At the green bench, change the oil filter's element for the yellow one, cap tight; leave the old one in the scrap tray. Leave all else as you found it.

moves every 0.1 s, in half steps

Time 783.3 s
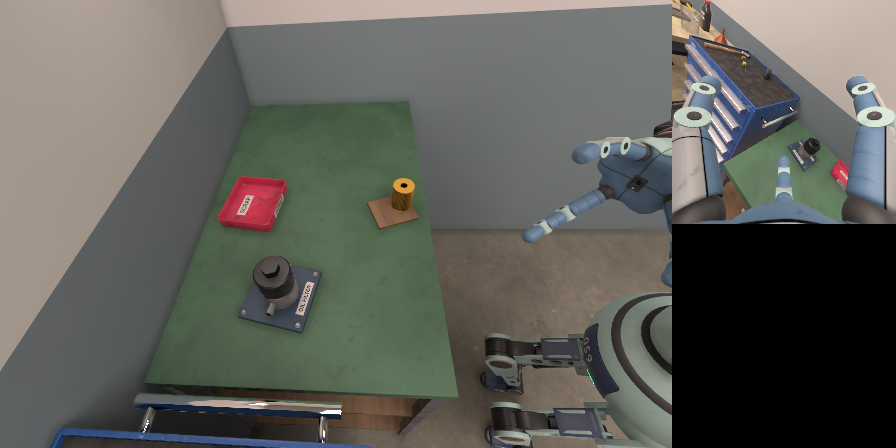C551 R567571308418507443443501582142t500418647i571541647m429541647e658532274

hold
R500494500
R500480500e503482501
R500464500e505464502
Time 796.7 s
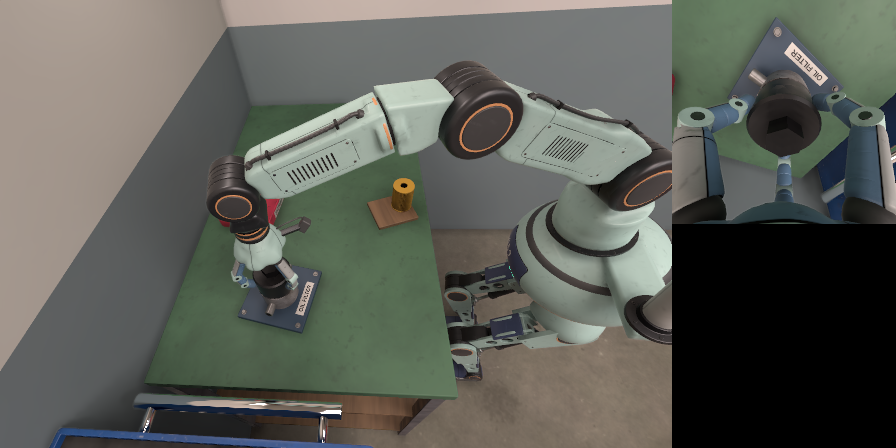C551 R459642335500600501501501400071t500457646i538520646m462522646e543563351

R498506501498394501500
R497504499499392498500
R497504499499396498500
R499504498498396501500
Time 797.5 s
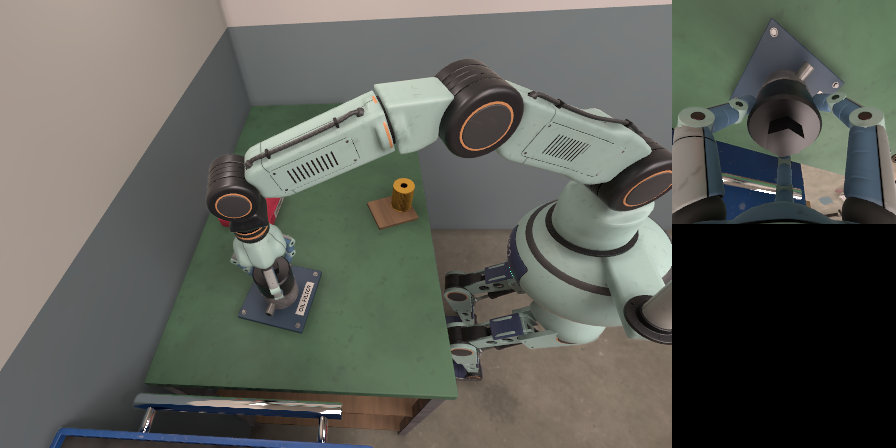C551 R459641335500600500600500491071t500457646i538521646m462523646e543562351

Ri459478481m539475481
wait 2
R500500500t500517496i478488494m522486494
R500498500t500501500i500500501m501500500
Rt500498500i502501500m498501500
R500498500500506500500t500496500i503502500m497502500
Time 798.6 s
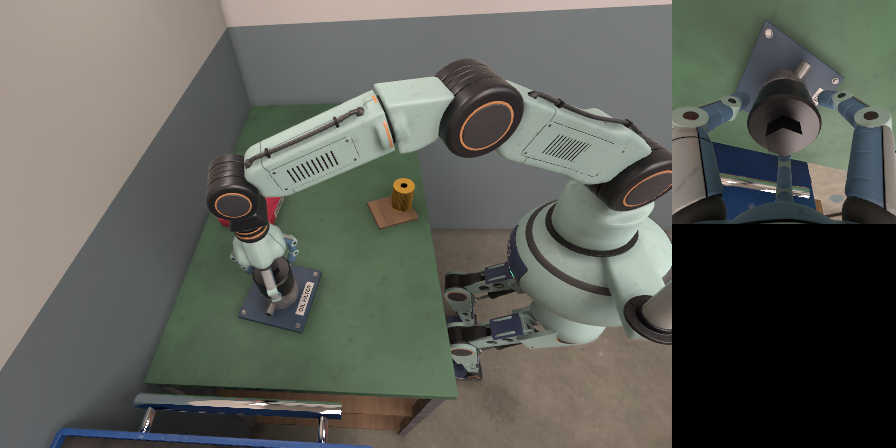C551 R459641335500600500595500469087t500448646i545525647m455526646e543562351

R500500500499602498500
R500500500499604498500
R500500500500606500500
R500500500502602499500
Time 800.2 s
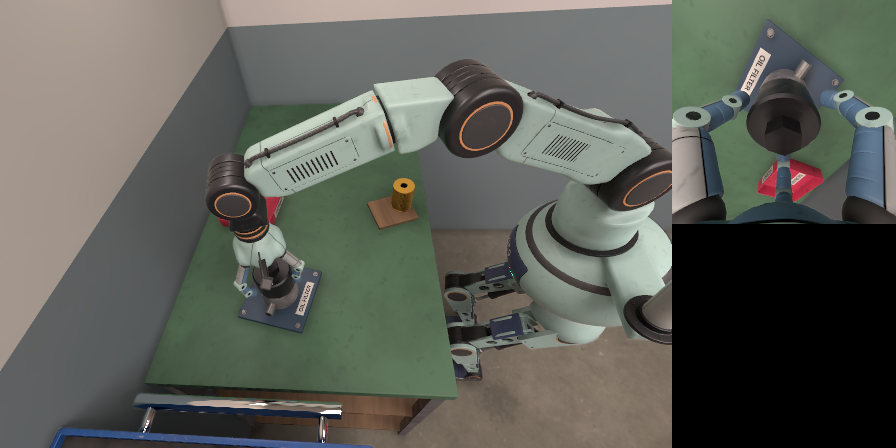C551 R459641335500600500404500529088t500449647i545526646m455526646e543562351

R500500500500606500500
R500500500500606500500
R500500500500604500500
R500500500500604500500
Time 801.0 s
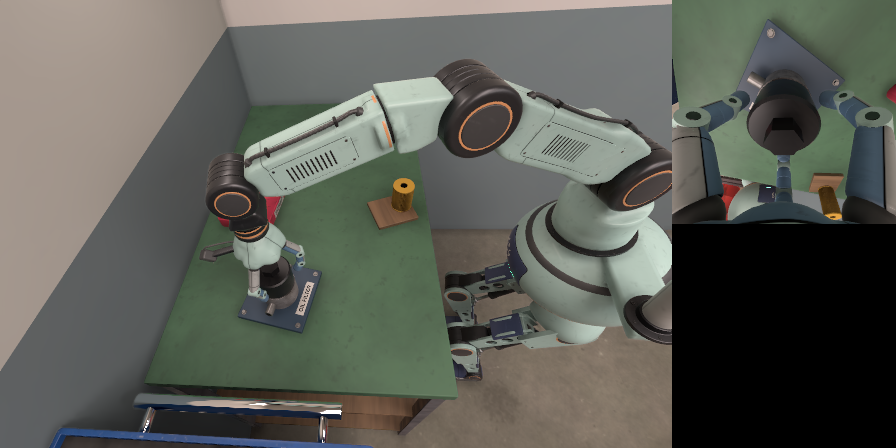C551 R459641335500600500530500596088t500449647i545526646m455526646e543563352

R500500500500604500500
R500500500500602500500
R500500500500582500500
R500500500500562500500
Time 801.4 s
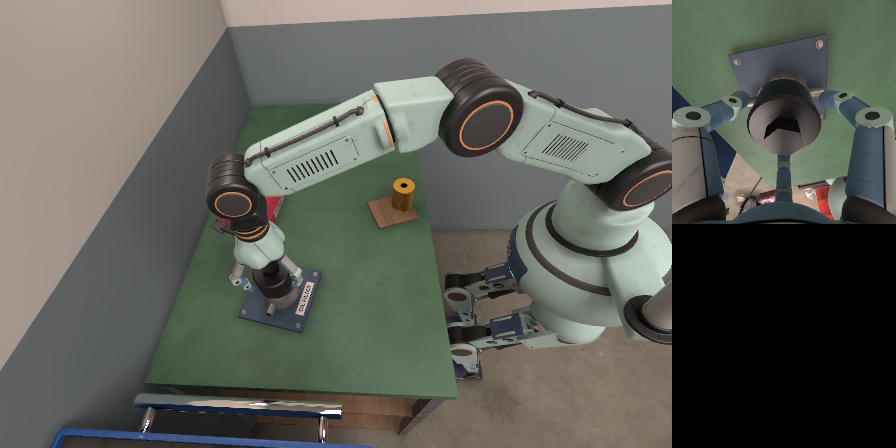C551 R459641335500600500585500552088t500449647i545526646m455526646e543562352

R500500500500534500500
hold
hold
R502502499502500499500t500506500i495497500m506497501
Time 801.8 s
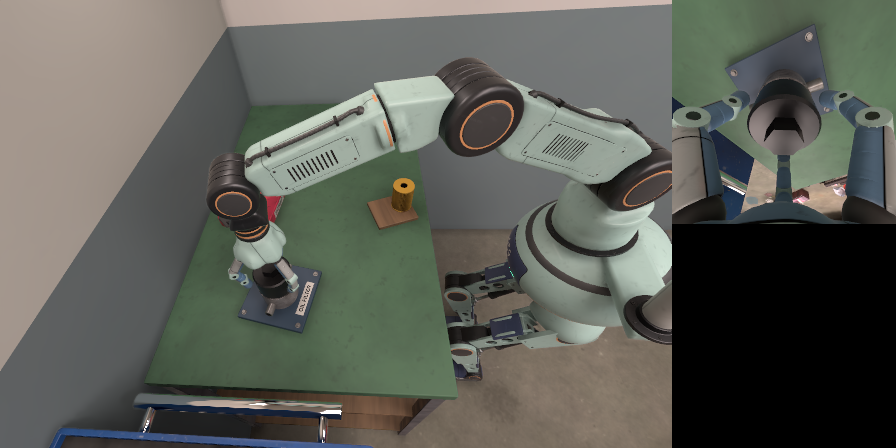C551 R459641335500600499592500539088t500449647i545526646m455526646e543562352

R502504499t500503500i496498500m505498500
R499504498500496500500t500514498i482489497m519490497
R499500498500488500500t500505500i496497500m504498500
R500498500500472500500t500501500i500500501m499500500
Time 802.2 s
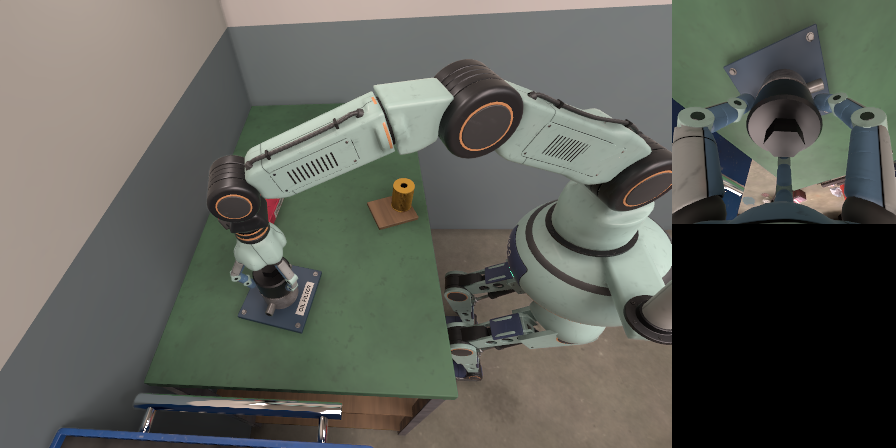C551 R459642335500600500591500542074t500455646i539523646m462522646e543562351

R500498500498452501500t500513498i483490497m517490497
R500500500498426501500t500527493i467481488m533481488
R500500500500406500500t500536487i457475478m543475478
R500500500500398500500m542476479
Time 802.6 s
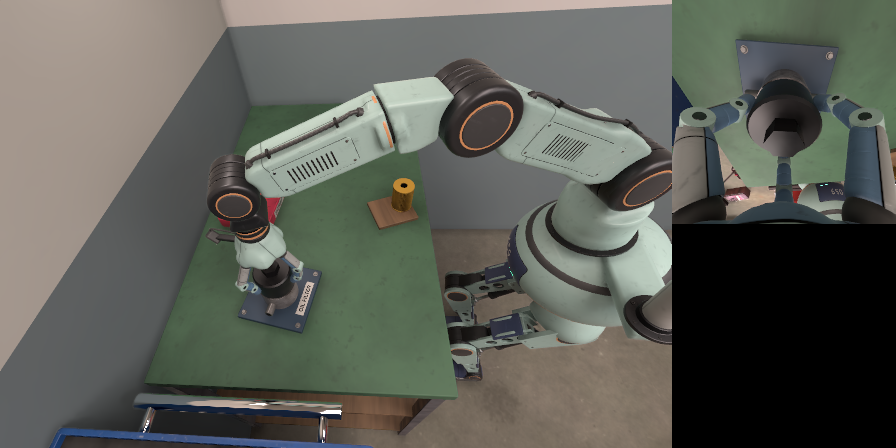C551 R459642335500600500558500582071t500457646i538522646m462522646e543562351

R500498500500398500500t500533488i460476480m541477480
R500498500498396501500t500531490i461477482m539477482
R500498500498394501500t500530490i462477483m538478483
R500498500499396503500i463478483m537478483
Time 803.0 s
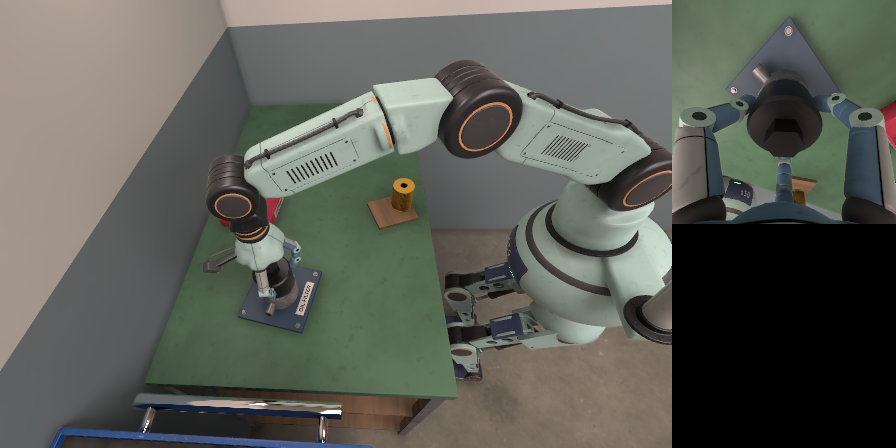C551 R459642335500600500484500599071t500457646i537523646m462522646e543563351

R500498500499396503500t500529491
R500498500498396501500i464478484m537479484
R499498498500396500500
R499498498498398501500
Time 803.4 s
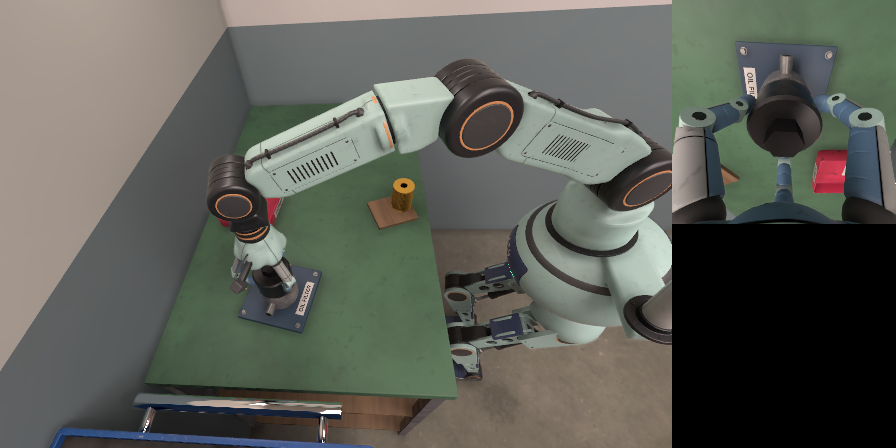C551 R459642335500600501420500560071t500457646i537523646m462522646e543562351

R499498498498396501500
R499498498498398501500
R499498498498396501500
R499498498498394501500
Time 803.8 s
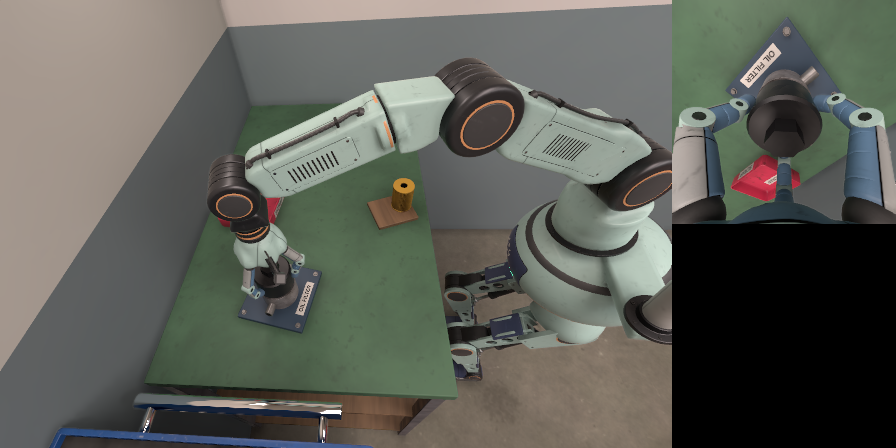C551 R459641335500600500401500486071t500457646i537522646m462522646e543562351

R499498498498398501500
R499498498499398498500
R499498498499398498500
R499498498498396501500
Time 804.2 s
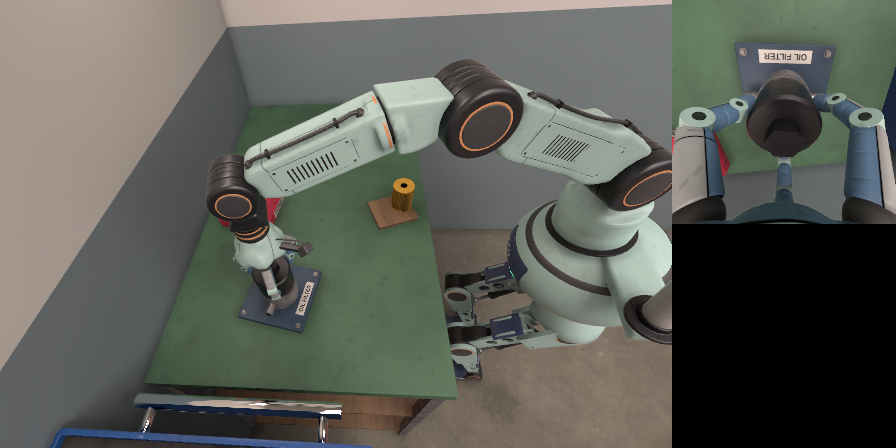C551 R459641335500600501439501421071t500457646i538522646m463522646e543562351

R501498497498396501500
R501498497499398498500
R501498497499396498500
R501498497498398501500
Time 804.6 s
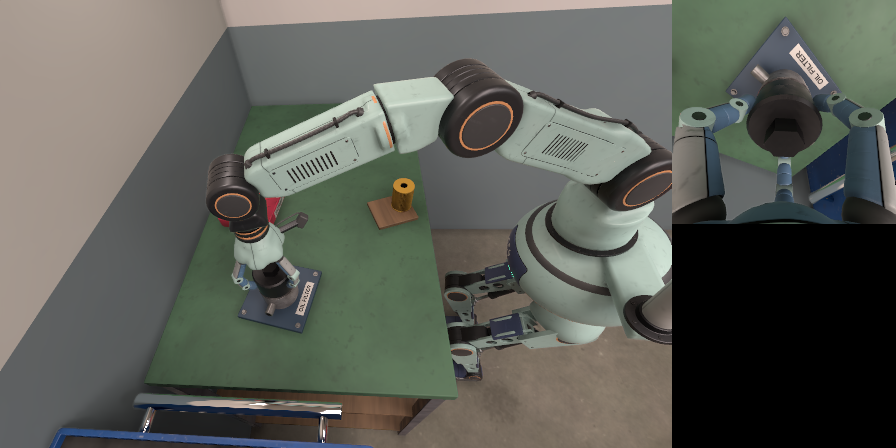C551 R459641335500600500512500401071t500457646i538522646m463522646e543562351

R501498497498396501500
R501498497500396500500
R501500497500396500500
R502500499500396500500
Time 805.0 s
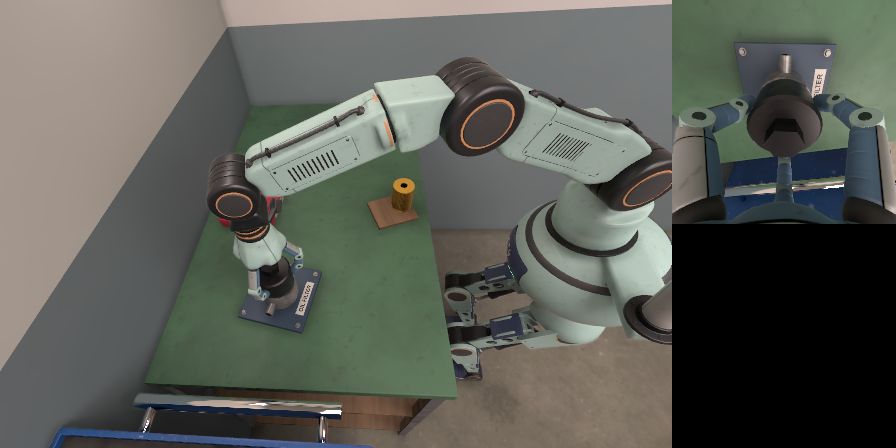C551 R459641335499600500578500438071t500457646i538522646m463522646e543562352

R502498499500400500500
R502498499500414500500
R502498499500438500500
R502500499500466500500
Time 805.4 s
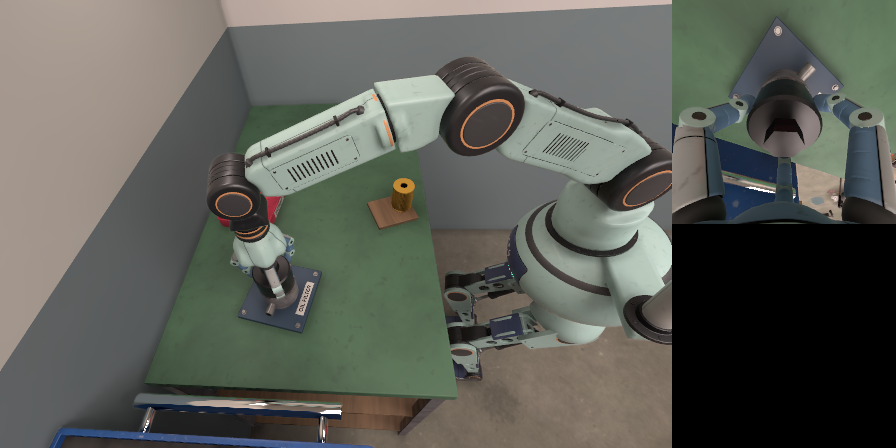C551 R459641335500600500600500495071t500457646i538522646m463522646e543562352

hold
hold
hold
R500498500t500515497i480489495m520488495
Rt500499500i499500500m500500501
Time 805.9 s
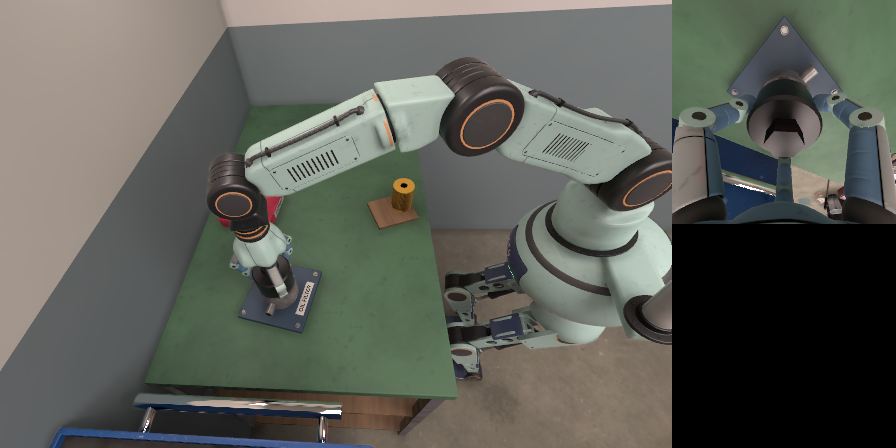C551 R459641335500600500600500501071t500457646i538522646m463522646e543562352

R500498500500502500500t500498500i502501500m498501500
R500498500500506500500t500496500i503502500m497502500
R500498500500522500500t500494500i505503500m494503500
R500498500502544499500t500493500i506503500m494503500
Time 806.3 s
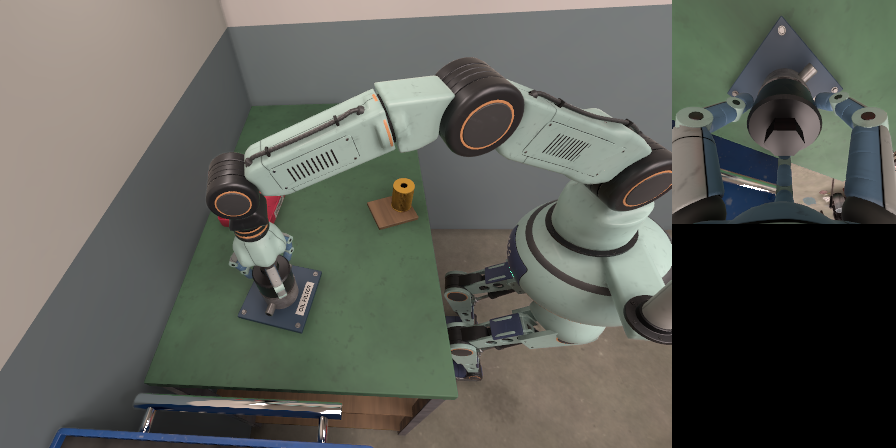C551 R459641335500600500600500493080t500452646i541524647m459525647e543562352

R500500500502570499500t500496500i504502500m496502500
R500502500500592500500i501501500m498500500
R500500500500602500500
R500500500499604498500
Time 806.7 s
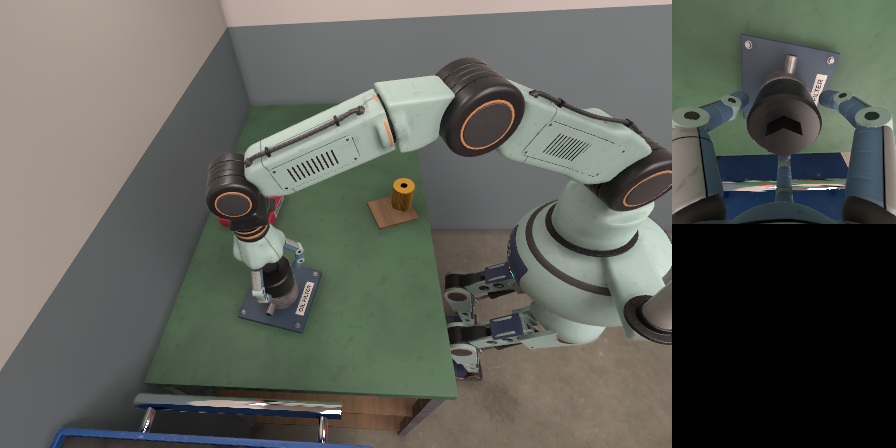C551 R459641335500600500576500435088t500448646i545526647m455526647e543562351

R500500500499602498500
R500500500500604500500
R500500500502604499500
R500500500502604499500
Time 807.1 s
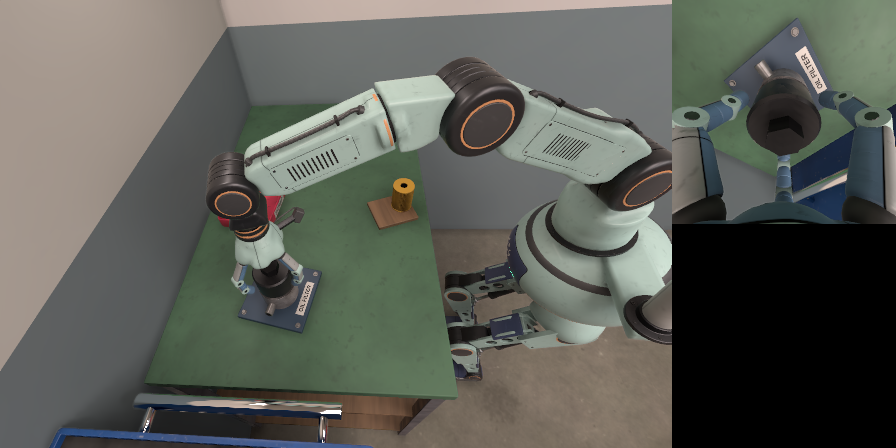C551 R459641335500600500509500400088t500448646i545526647m455526647e543562351

R500500500500606500500
R500498500500604500500
R500500500499604498500
R500502500499604498500
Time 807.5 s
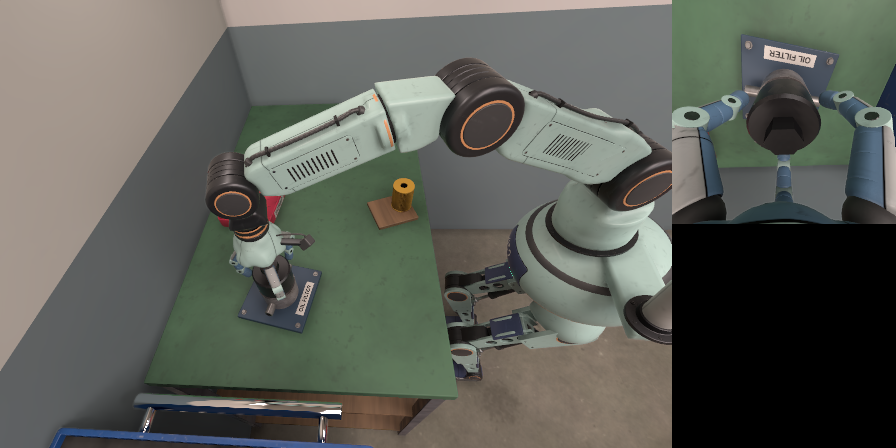C551 R459641335500600500436500423088t500448646i545526647m455526647e543562351

R500500500500604500500
R500498500500604500500
R500500500500604500500
R500502500502604499500
